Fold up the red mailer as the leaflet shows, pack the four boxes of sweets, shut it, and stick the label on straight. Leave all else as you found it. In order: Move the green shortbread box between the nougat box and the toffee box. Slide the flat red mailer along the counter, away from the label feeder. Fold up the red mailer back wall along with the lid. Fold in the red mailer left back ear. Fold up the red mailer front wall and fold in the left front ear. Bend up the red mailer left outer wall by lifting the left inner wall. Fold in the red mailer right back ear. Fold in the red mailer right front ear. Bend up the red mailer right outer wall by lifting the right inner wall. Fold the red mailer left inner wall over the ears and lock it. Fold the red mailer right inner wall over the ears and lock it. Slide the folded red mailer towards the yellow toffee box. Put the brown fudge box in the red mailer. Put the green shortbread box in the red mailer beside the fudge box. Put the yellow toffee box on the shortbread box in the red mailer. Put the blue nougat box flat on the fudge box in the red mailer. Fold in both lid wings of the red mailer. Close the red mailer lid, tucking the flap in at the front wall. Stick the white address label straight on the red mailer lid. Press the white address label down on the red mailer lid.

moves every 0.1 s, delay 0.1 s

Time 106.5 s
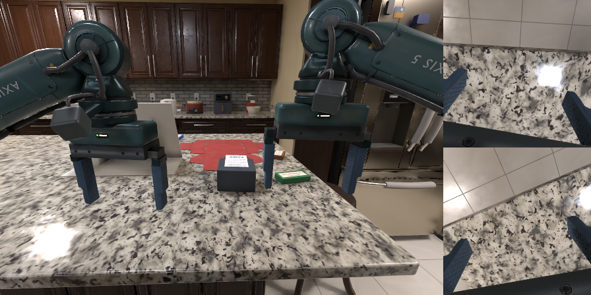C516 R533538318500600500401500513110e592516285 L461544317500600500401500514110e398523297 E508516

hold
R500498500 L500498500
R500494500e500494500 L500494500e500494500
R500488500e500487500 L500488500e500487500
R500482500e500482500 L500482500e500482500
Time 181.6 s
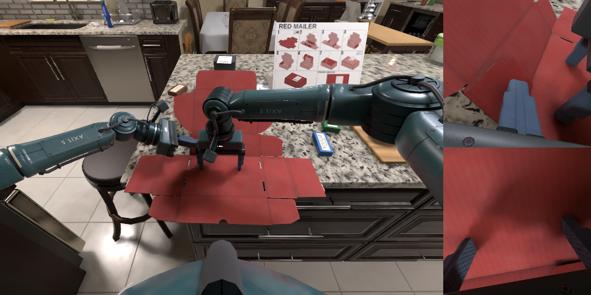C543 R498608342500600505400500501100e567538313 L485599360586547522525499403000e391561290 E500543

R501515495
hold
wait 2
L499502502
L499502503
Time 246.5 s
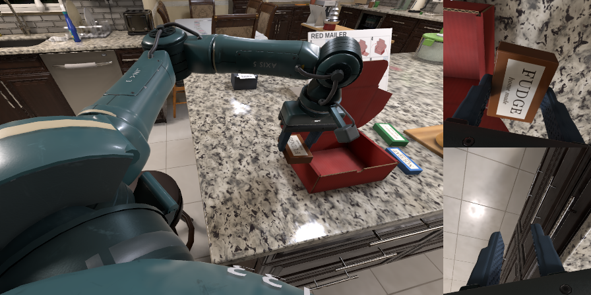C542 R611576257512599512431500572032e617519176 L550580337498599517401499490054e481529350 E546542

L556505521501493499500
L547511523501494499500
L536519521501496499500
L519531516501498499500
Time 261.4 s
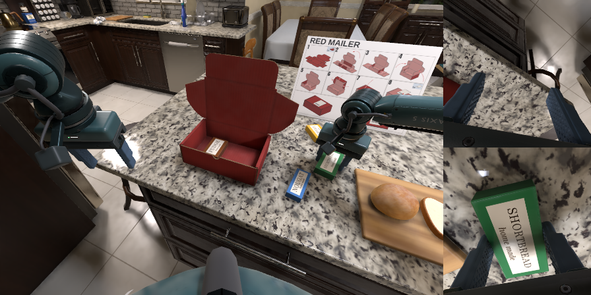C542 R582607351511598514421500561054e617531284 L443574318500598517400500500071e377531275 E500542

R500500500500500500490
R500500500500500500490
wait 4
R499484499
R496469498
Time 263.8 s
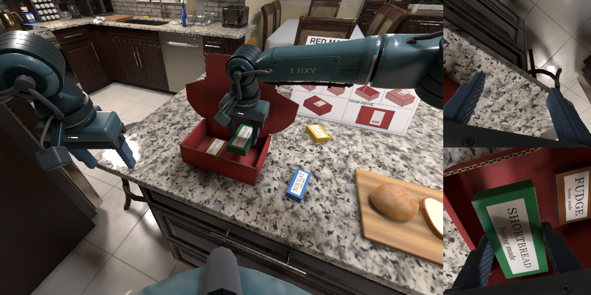C542 R515591355507599516409500541053e574522309 L443574318500598518400500500071e377531275 E500542

R502537505
R502531503
R501523501
R501516501
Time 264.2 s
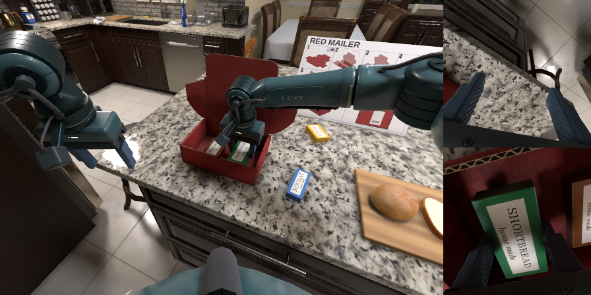C542 R515605357507598516409500540053e573530310 L443574318500598517400500500071e377531275 E500542

R500508500
hold
hold
R500501500500500500518
hold
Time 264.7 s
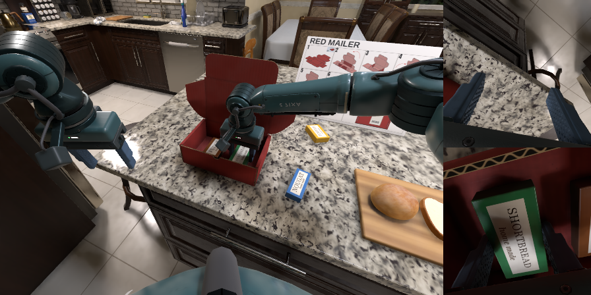C542 R515607357507598516408500540053e573531311 L443574318500598517400500500071e377531275 E500542

hold
hold
R500497499
R499483497e501487498
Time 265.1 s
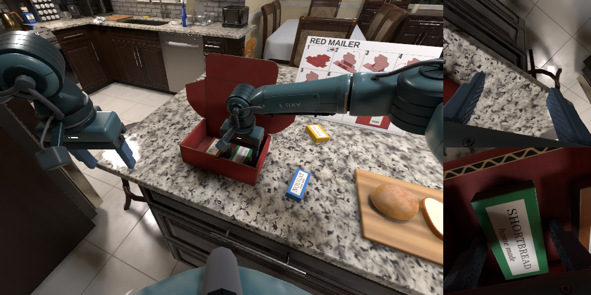C542 R515607357507598516408500540071e573531311 L443574318500598517400500500071e377531275 E500542

R498466494
R496454491
R498451489500500500503
R511460484501498500500
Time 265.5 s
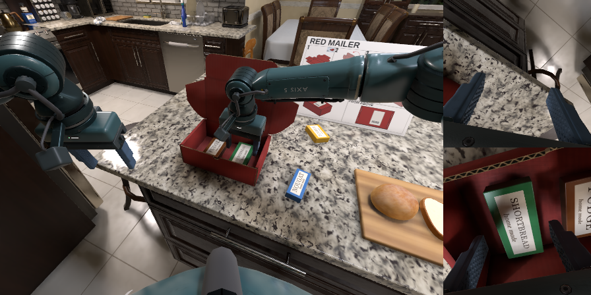C542 R514594354507598516409500540071e574523309 L443575318500598517400500500071e377531275 E500542

R527473477503495500500
R541485471505492500500
R550494467506490500506e559493467
R553498466506490500500e560499461
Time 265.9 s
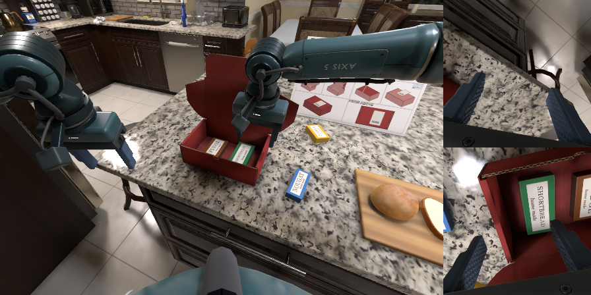C542 R525581345505598522406498534074e589516301 L443575318500598517400500500071e377532275 E500542

R553499470505490500503e557506457
R551502483505490499500e549512458
R549506497506491498503e540517461
R545509515506491498500e529518469
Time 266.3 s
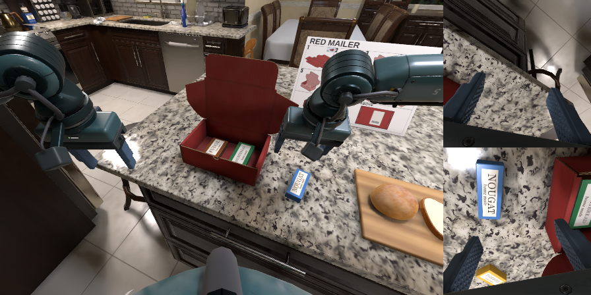C542 R547581333501595531402495518083e614518283 L443575318500598518400500500071e377532275 E500542

R542512529505492499503
R540514540505492499500
R540515546506492498503
R539515548506492498500
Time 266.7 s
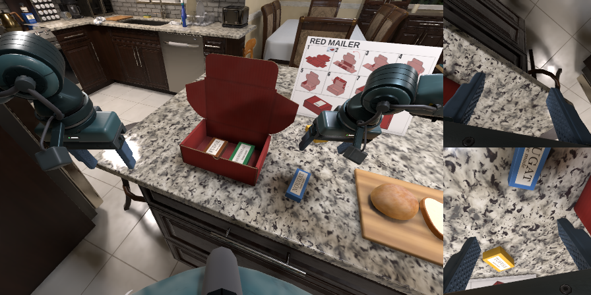C542 R568586347497592540400496503092e624527273 L443574318500598517400500500071e377531275 E500542

R539515549506493498503
R538515549506493498500e495507510
R536514545506493498500e493507513
R522508528504496498500e495505509
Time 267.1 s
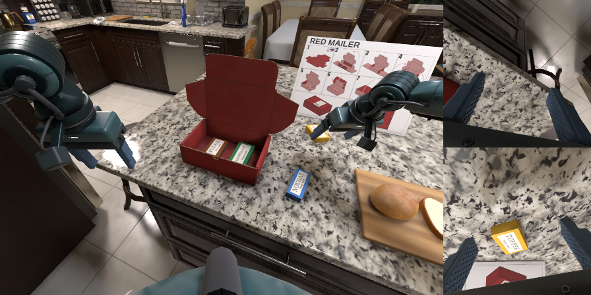C542 R585593368495588547400499491095e622530277 L443574318500598518400500500071e377531275 E500542

R507503510502499499500e498501503
hold
hold
hold
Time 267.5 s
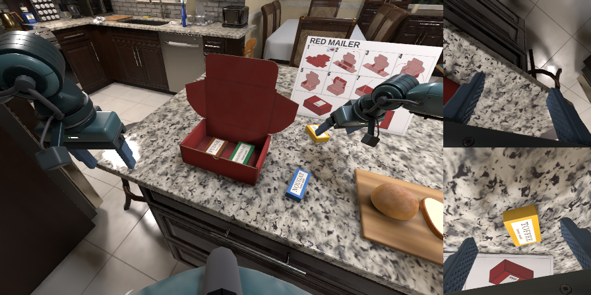C542 R589594373495587549401500489095e622531278 L443574318500598517400500500071e377531275 E500542

hold
R497507516500499500489
R494514530500499500483
R494519531500499500500
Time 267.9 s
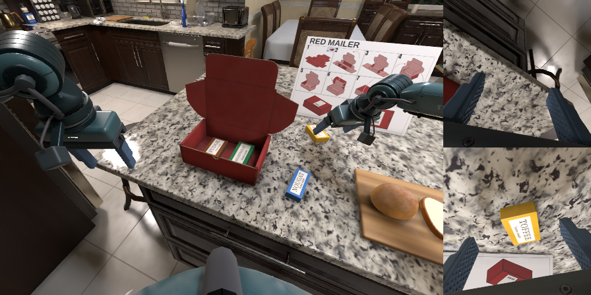C542 R588596378494587549401500488089e620531281 L443574318500598518400500500071e377531275 E500542

R495519525500499500489
R497520519
R498520514
R499512507
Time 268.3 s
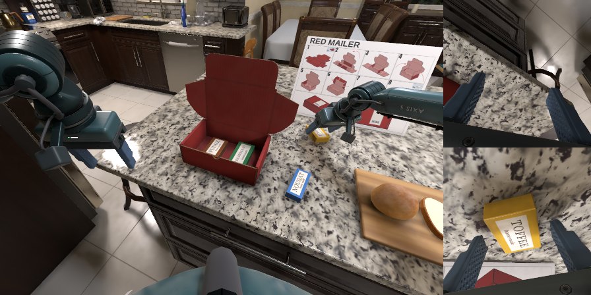C542 R586605388494587549401500487073e612536291 L443574318500598518400500500071e377531275 E500542

R500503502
hold
R500500500501500500460
R500501500500500500460
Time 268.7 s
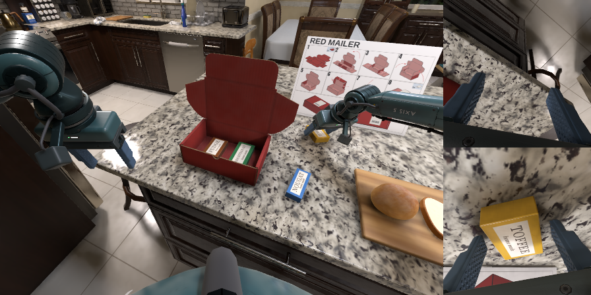C542 R586607389494587549401500487073e610538292 L443574318500598518400500500071e377531275 E500542

R500500500500500500460
R500499500500500500460
R500500500500500500460
R500500500500500500490
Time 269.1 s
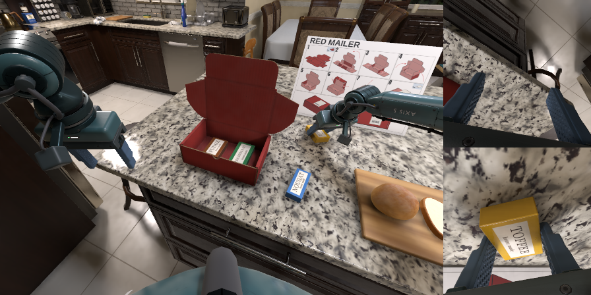C542 R586607389494587549401500487049e610538292 L443574318500598517400500500071e377531275 E500542

R500500500500500500490
R500500500500500500490
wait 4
R500484499
R498468496500501500500
R490466483500503500500
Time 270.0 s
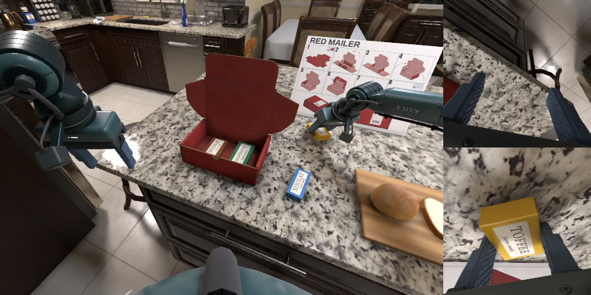C542 R586602389494587550401500488049e610537291 L443574318500598517400500500071e377531275 E500542

R482474468499505500500e514478482
R476481456499507500500
R472485449499509500500
R470487446499510500500
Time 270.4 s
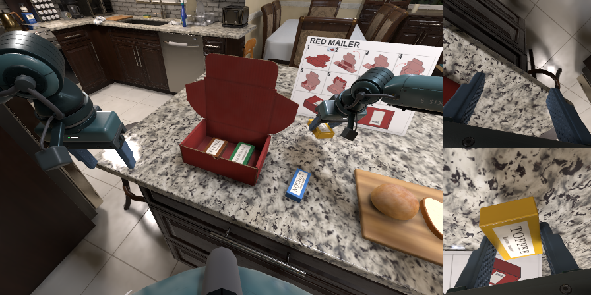C542 R578591373498587550400500496049e616528284 L443574318500598517400500500071e377531275 E500542

R469487445499509501500
R469486445499509501500
R470486446499509500500e500488495
R469487450499509500500e493486503
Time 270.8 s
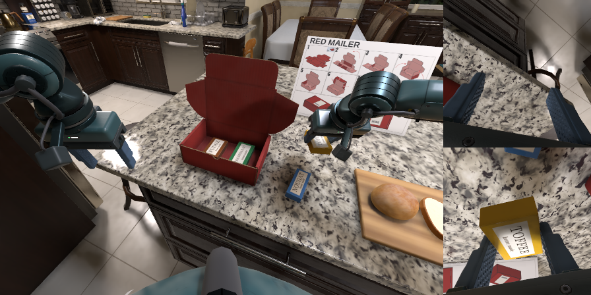C542 R565585349505587549401500510049e621524277 L443574318500598517400500500071e377531275 E500542

R467489457499509500500e487484511
R463491472500509500500
R460494489500508500500
R457497507499507500500
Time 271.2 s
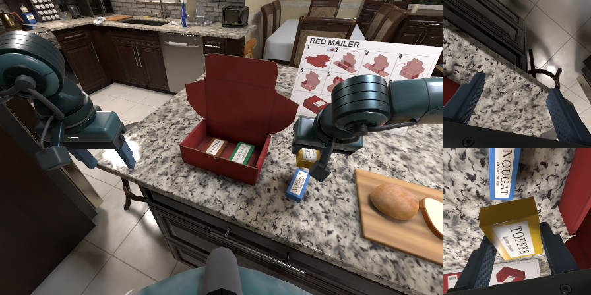C542 R548580334512587548403500525049e611516286 L443574318500598517400500500071e377531275 E500542

R454499521500507500500
R452501530500507500500
R451502535501506500500
R453504536501506500500e445502526
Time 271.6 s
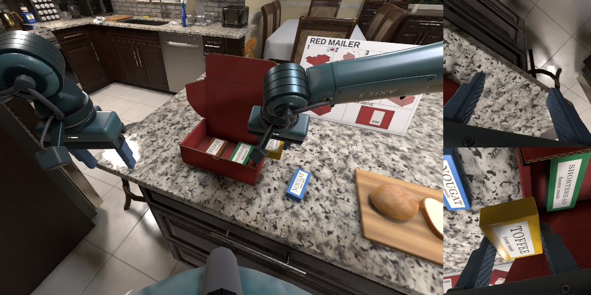C542 R530580344518587546406501534049e594514298 L443574318500598517400500500071e377531275 E500542

R459508533501506501500e450506520
R474520523
R491532514
R501535508501500500500
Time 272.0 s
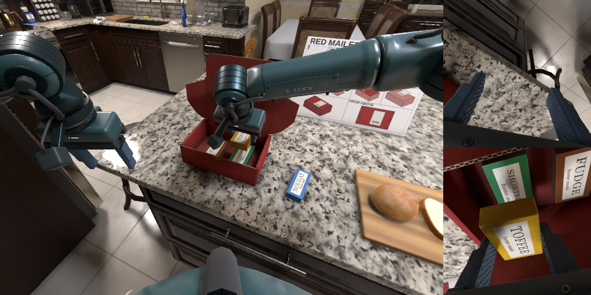C542 R515589356520587545409500541049e573520308 L443575318500598517400500500071e377531275 E500542

R502532505
R501525502
R500517500
R501509500
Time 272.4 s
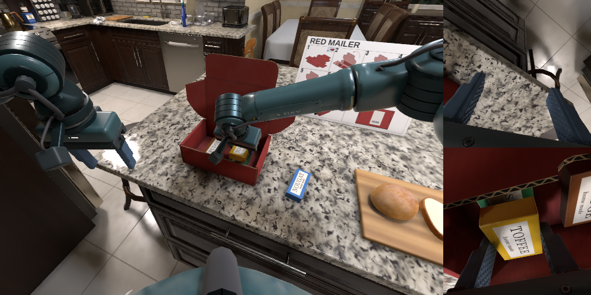C542 R515600357520587546409500541049e572525310 L443574318500598517400500500071e377531275 E500542

hold
hold
R501501500500500500517
hold
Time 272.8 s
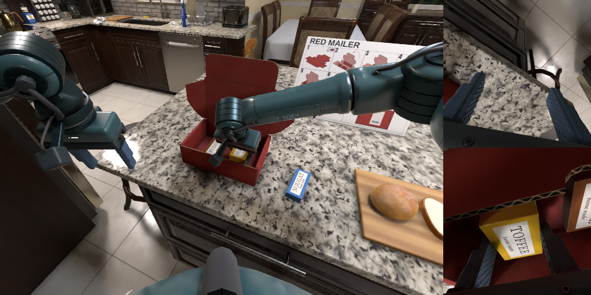C542 R515601357520587545409500541049e571526310 L443574318500598518400500500071e377531275 E500542

R500500500
hold
R499491499
R498476496
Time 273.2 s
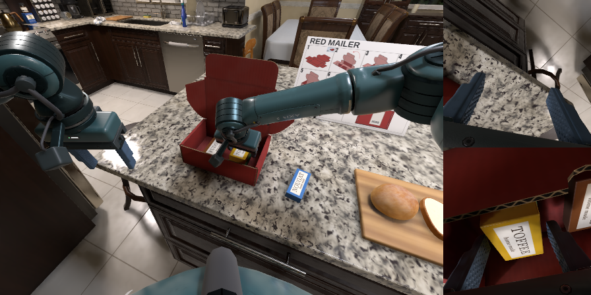C542 R515600357520587545409500541066e571525310 L443575318500598517400500500071e377531275 E500542

R498464492
R499458488
R510464483497497500500
R528477477492492500500
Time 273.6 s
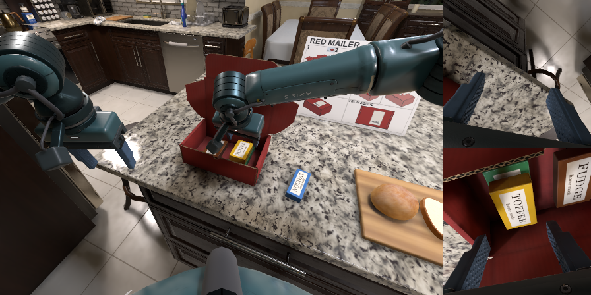C542 R515585353520587545408500540066e573518308 L443575318500598517400500500071e377531275 E500542

R542488474489488501500
R549493473488487502500
R551494471488487502500e558502466
R551494471488486502500e555505461
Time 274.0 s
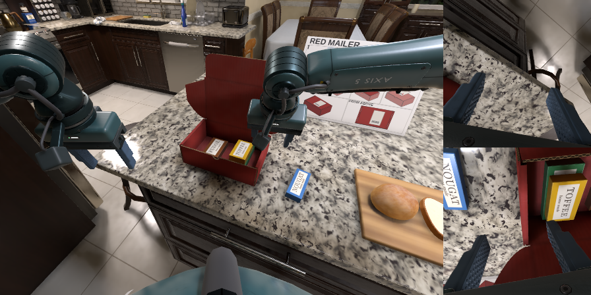C542 R534579342511593534403503523066e594515299 L443574318500598517400500500071e377531275 E500542

R551494471488486503500e551510458
R551494471488486504500
R540496477491489503500
R519498489
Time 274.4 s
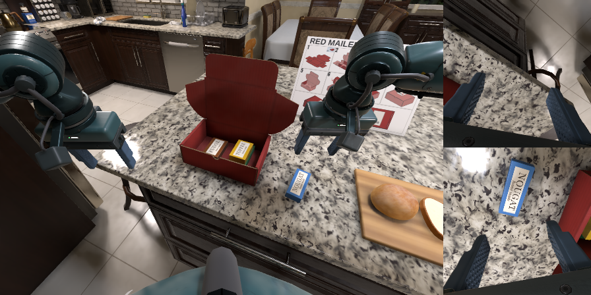C542 R555576330500598520400500503066e617519280 L443574318500598517400500500071e377531275 E500542

R504500498
R500501501499500499500
hold
hold
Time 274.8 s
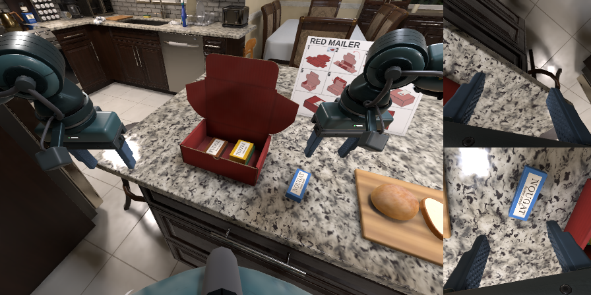C542 R558576328500598517400500500066e621521276 L443575318500598517400500500071e377531275 E500542

hold
hold
B501503497
B502508491
B503513484
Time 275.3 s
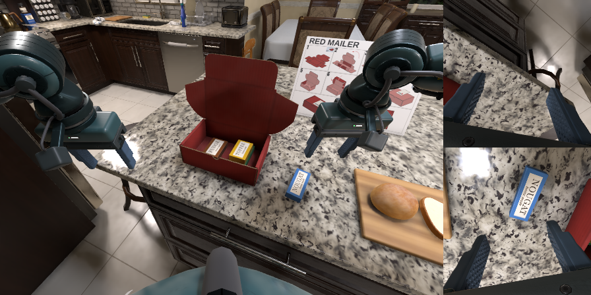C542 R558576328500598517400500500066e620521277 L443574318500598518400500500071e377531275 E500542

B505518478
B507523473
B508527468
B509531464
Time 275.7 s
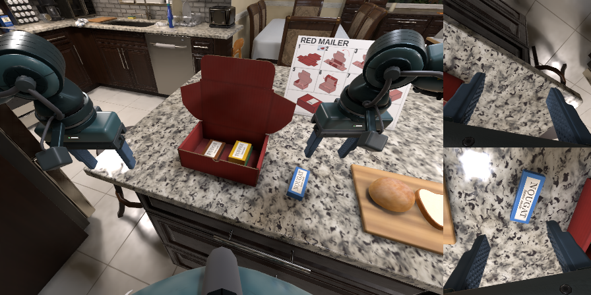C542 R558576328500598517400500500066e621521277 L443574318500598517400500500071e378531273 E500542

B509533461
B510534459
B510535458
B511535458
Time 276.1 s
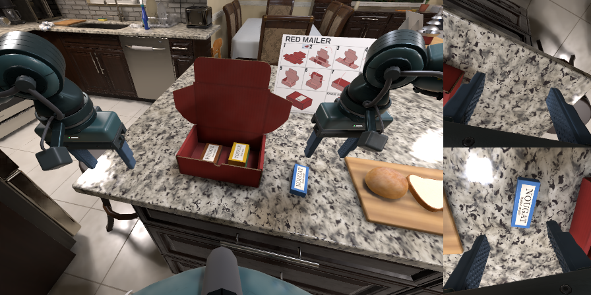C542 R558576328500598517400500500066e622521278 L443574318500598517400500500071e378531273 E500542

B510534458
B510532460
B509530464
B508527468
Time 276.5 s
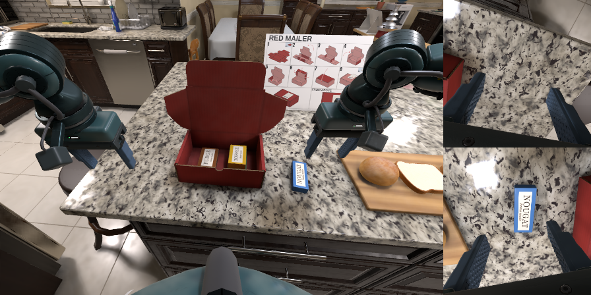C542 R558576328500598517400500500066e622521277 L443574318500598517400500500071e378531273 E500542

B506523473
B505518478
B504513484
B502508490
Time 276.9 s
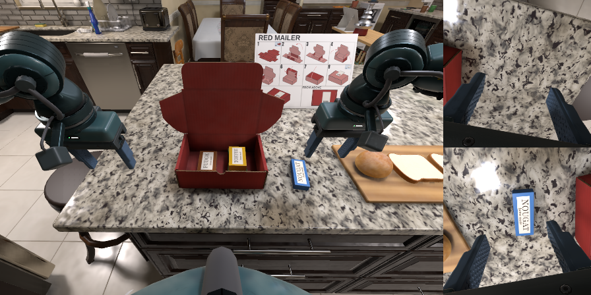C542 R558576328500598517400500500066e621521277 L443575318500598517400500500071e378531274 E500542

hold
hold
hold
hold
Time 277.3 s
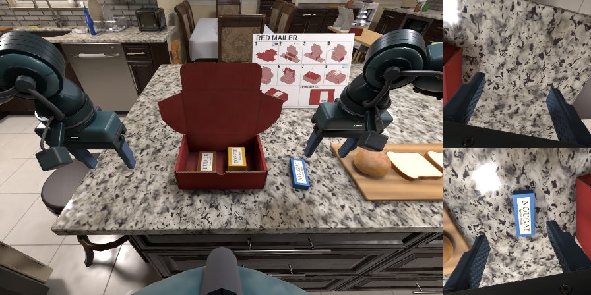C542 R558576328500598517400500500066e620521276 L443574318500598517400500500071e377531275 E500542

hold
hold
hold
R497514503500504500509 L508487516498482495494
R494528505500509500519 L516474533495464489489
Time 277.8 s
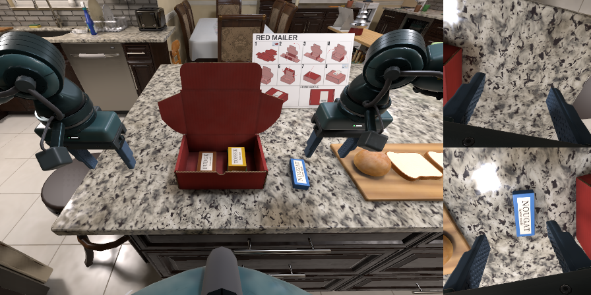C542 R558576328500598517400500501067e620522277 L443574318500599517400501496071e378531277 E500542

R494535507500510500500 L520469540493457488500
R494531507500509500500 L520470538493457489494e526484527
R496518503500506500500 L518472536492457490500e527482524
L516476537491457491495
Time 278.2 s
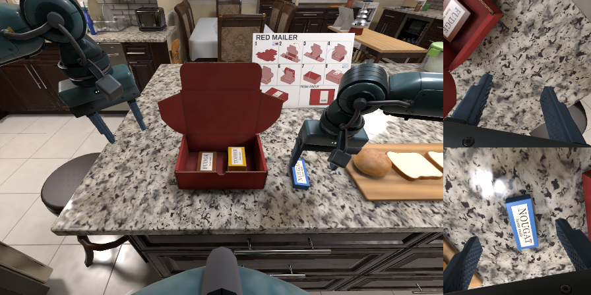C542 R555589331503599517401500513085e617525282 L451562333508599510419512443054e387526287 E500542

R500501500 L515482542491459492500
L514489548491462493495
R500500500 L511500553491463494500
L507509551492467495500
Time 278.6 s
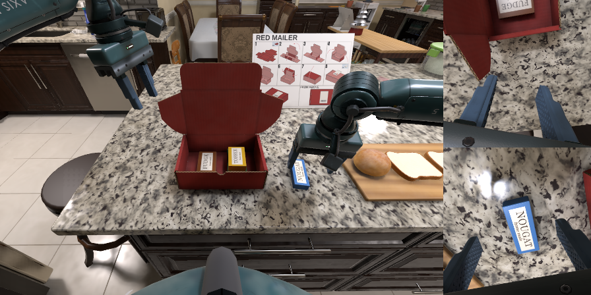C542 R555591331503599517401500516085e617525283 L457554352516599502469507405044e401521298 E500542

L503509532495480497500
L500504511
hold
hold
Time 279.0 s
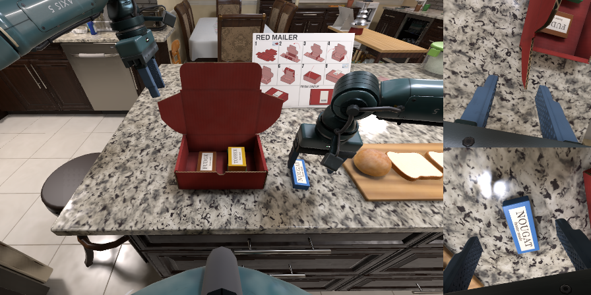C542 R555591331503599517401500515085e617525282 L460556366521598499501498400044e413522304 E500542

R502512512500500500489
R503524523500500500483
R503528521
R502526515501501500491
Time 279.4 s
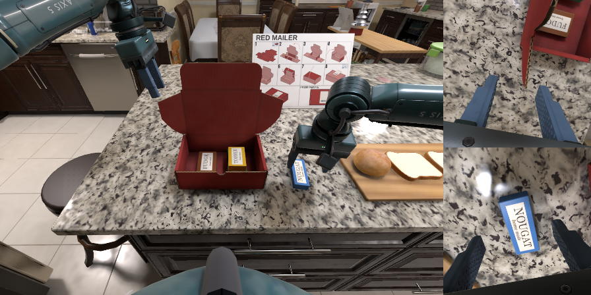C542 R556596336503599517401500516073e616527285 L459556366521598499500499400044e412522304 E500542

R501524510e495507507
R501522506500500500500e495504506
R500514502e498504503
hold
